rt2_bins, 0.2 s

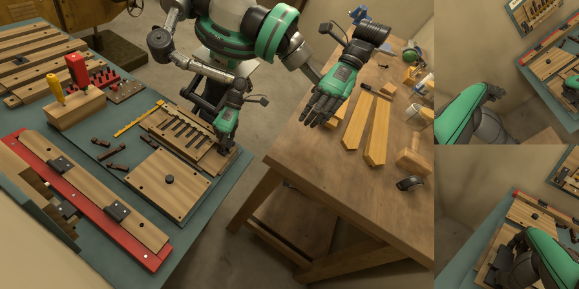R 362 265 868, 0 24 -97, 100 1 1, 23, tips 16 20 124, 15 72 125, 6 45 63, -10 43 56, -22 42 51. L 314 441 1141, 0 0 -100, -100 1 0, 96, tips 15 12 123, 21 -106 124, 4 -106 125, -13 -107 122, -28 -104 102. Base. Camera 907 410 1515, -61 -20 -77, -54 82 21

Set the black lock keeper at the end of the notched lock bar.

0 128 128 125 128 128 128 236 128 128 128 128 128 128 128 128 128 128 128 128 128 128 128 128 128 128 128 128 128 0 128 128 128 128 128 128 128 128 128 128 128 128 128 128 128 128 128 128
